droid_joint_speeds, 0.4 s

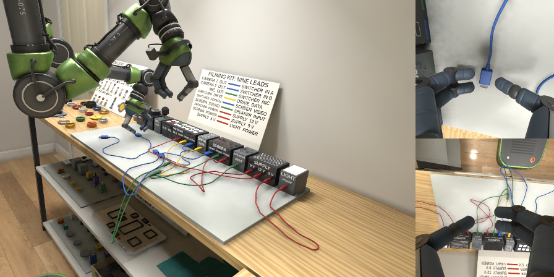R joints 16 -3 138 -38 -110 -137, 372 -370 287, 0 0 -100, -17 98 0, 28, tips 0 -23 130, 12 22 131, -12 22 131. L joints -13 26 55 10 -112 15, 559 96 32, 13 -2 -99, -99 -4 -13, 28, tips 0 23 130, 12 -22 130, -12 -22 130. Torso joints 782. Base. Camera -102 -966 447, 68 66 -33, 71 -70 7

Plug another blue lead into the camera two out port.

[0.00, 0.00, 0.00, 0.00, 0.00, 0.00, 0.78, 0.000, 0.000, 0.000, 0.000, 0.000, 0.000, 0.000, 0.000, 0.000, -0.01, 0.36, -0.78, -0.03, 0.21, -0.07, 0.77, 0.000, 0.000, 0.000, 0.000, 0.000, 0.000, 0.000, 0.000, 0.000, 0.000, 0.000, 0.000, 0.000]
